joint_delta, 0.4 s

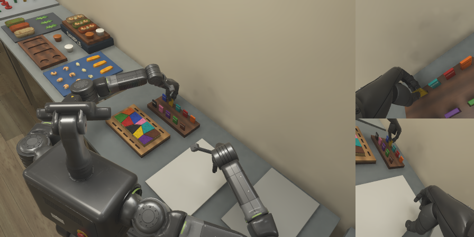R joints 117 84 -100 133 76 -68 43, 393 -298 112, 0 1 -100, 98 18 0, 34, tips 15 13 124, 15 81 126, 6 43 74, -10 40 66, -22 39 60. L joints 90 18 -79 63 65 -64 30, 673 58 71, 0 0 -100, -95 31 0, 2, tips 15 -38 125, 24 -54 126, 6 -56 125, -10 -40 63, -21 -39 57. Torso joints 254. Base. Camera -225 -393 986, 63 28 -73, 47 -88 6

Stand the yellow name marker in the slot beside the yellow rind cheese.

R503500502501503497500501t500500500i500500500m500500500r500500500l500500500 L545571500660515430581498t502489496i498506498m500505498r500500495l500499496 T499 B500500500
